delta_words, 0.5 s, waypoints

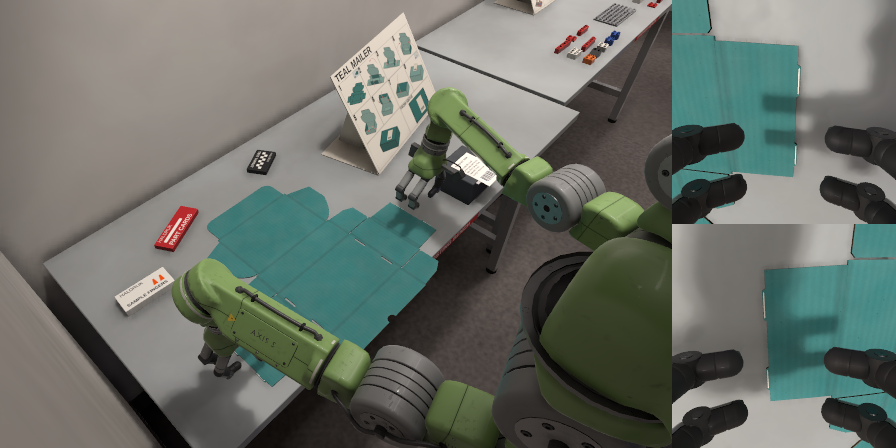R 176 821 843, -16 98 -6, -66 -15 -73, 47, tips 18 -31 131, 18 32 131, -18 32 131, -18 -32 131. L -193 822 447, 4 99 17, -68 15 -71, 47, tips 18 32 130, 18 -32 130, -18 -32 131, -18 32 131. Base. Camera 893, -2 73 68, 100 2 0

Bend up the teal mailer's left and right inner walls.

R left 11 down 74 away 1 tipnear 2 tipright 4 close 1t500499500i500500500m500500500r500500500 L right 3 down 73 away 15 tipnear 4 tipright 3 close 1t500501500i500501500m500500500r500500500 B500500500
